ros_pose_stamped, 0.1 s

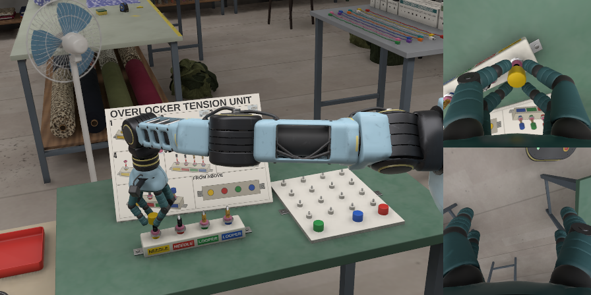R 361 -307 279, 0 0 -100, 0 100 0, 112, tips 19 -66 131, 19 66 131, -19 66 131, -19 -66 131. L 280 718 93, 0 0 -100, 23 97 0, 13, tips 19 15 131, 19 -15 131, -19 -14 131, -19 15 131. Base. Camera -801 492 770, 90 5 -42, 3 -100 -5
right_pose: {position: {x: 0.3606, y: -0.3066, z: 0.2793}, orientation: {x: 0.000, y: -1.000, z: 0.000, w: 0.001}}
right_gripper: {position: 0.1117}
right_thumb: {thumb_x: 0.0186, thumb_y: -0.0659, thumb_z: 0.1312}
right_index: {index_x: 0.0186, index_y: 0.0657, index_z: 0.1312}
right_middle: {middle_x: -0.0186, middle_y: 0.0657, middle_z: 0.1312}
right_ring: {ring_x: -0.0186, ring_y: -0.0657, ring_z: 0.1312}
left_pose: {position: {x: 0.2795, y: 0.7178, z: 0.0926}, orientation: {x: 0.113, y: 0.994, z: -0.001, w: 0.002}}
left_gripper: {position: 0.0133}
left_thumb: {thumb_x: 0.0188, thumb_y: 0.0146, thumb_z: 0.1312}
left_index: {index_x: 0.0186, index_y: -0.0149, index_z: 0.1311}
left_middle: {middle_x: -0.0186, middle_y: -0.0141, middle_z: 0.1311}
left_ring: {ring_x: -0.0186, ring_y: 0.0149, ring_z: 0.1310}
base: {forward: 0.0000, left: 0.0000, turn_left: 0.000}

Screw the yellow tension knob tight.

right_pose: {position: {x: 0.3607, y: -0.3065, z: 0.2793}, orientation: {x: 0.000, y: -1.000, z: -0.001, w: 0.000}}
left_pose: {position: {x: 0.2793, y: 0.7171, z: 0.0925}, orientation: {x: -0.195, y: 0.981, z: -0.001, w: 0.002}}
left_gripper: {position: 0.0134}
left_thumb: {thumb_x: 0.0181, thumb_y: 0.0145, thumb_z: 0.1311}
left_index: {index_x: 0.0186, index_y: -0.0150, index_z: 0.1313}
left_middle: {middle_x: -0.0186, middle_y: -0.0144, middle_z: 0.1312}
left_ring: {ring_x: -0.0186, ring_y: 0.0157, ring_z: 0.1310}
base: {forward: -0.0001, left: 0.0001, turn_left: 0.000}
